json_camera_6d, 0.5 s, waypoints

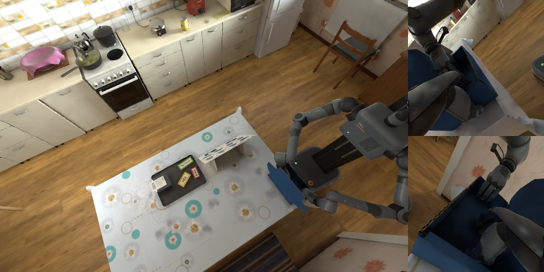R 594 319 1345, 0 48 88, 46 78 -43, 47, tips 17 15 124, 26 78 125, 6 78 124, -15 79 121. L 717 433 1271, -1 49 87, 51 75 -42, 8, tips 16 -34 123, 25 -58 124, 6 -59 123, -14 -59 120. Base. Camera 1403, -7 -44 -89
{"right": {"position": [0.594, 0.319, 1.345], "rotation": [0.890, -0.401, 0.217, 0.456, 0.780, -0.428], "gripper": 0.047, "thumb": [0.017, 0.015, 0.124], "index": [0.026, 0.078, 0.125], "middle": [0.006, 0.078, 0.124], "ring": [-0.015, 0.079, 0.121]}, "left": {"position": [0.717, 0.433, 1.271], "rotation": [0.862, -0.438, 0.255, 0.507, 0.755, -0.417], "gripper": 0.008, "thumb": [0.016, -0.034, 0.123], "index": [0.025, -0.058, 0.124], "middle": [0.006, -0.059, 0.123], "ring": [-0.014, -0.059, 0.120]}, "base": [0.000, 0.000, 0.000]}

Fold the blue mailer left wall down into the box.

{"right": {"position": [0.595, 0.322, 1.356], "rotation": [0.891, -0.397, 0.220, 0.454, 0.785, -0.421], "gripper": 0.050, "thumb": [0.017, 0.015, 0.124], "index": [0.027, 0.085, 0.125], "middle": [0.006, 0.078, 0.124], "ring": [-0.015, 0.079, 0.121]}, "left": {"position": [0.701, 0.437, 1.261], "rotation": [0.834, -0.312, 0.455, 0.509, 0.753, -0.417], "gripper": 0.014, "thumb": [0.016, -0.032, 0.122], "index": [0.025, -0.063, 0.123], "middle": [0.006, -0.062, 0.123], "ring": [-0.014, -0.064, 0.120]}, "base": [0.000, 0.000, -0.001]}
